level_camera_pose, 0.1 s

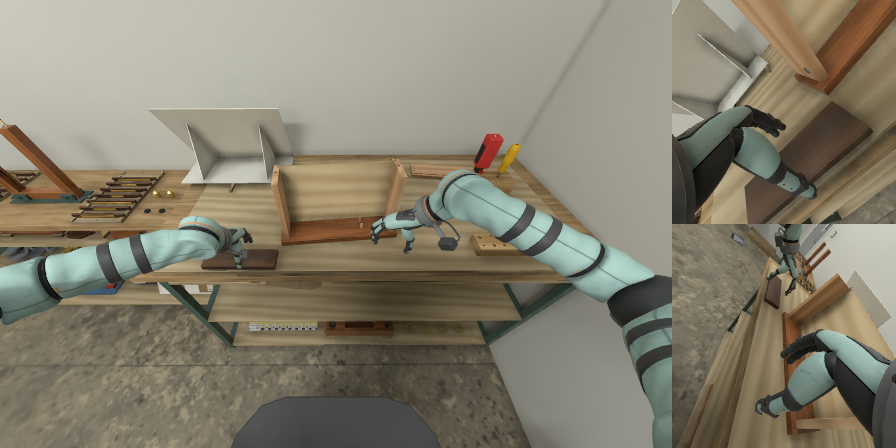R 131 437 347, 0 100 0, -91 0 42, 62, tips 12 2 105, 18 76 105, 4 77 105. L -256 527 390, 0 100 0, -1 0 -100, 77, tips 12 6 105, 18 -84 106, 3 -84 105. Base. Head 0 42. Camera 579, 0 73 69, 100 0 0
R533609337500600500409500542062t500500500i500500500m500500500 L436632347500600500499500400077t500500500i500500500m500500500 B500500500 E500500

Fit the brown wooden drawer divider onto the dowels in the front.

Rt500499500 L436637347
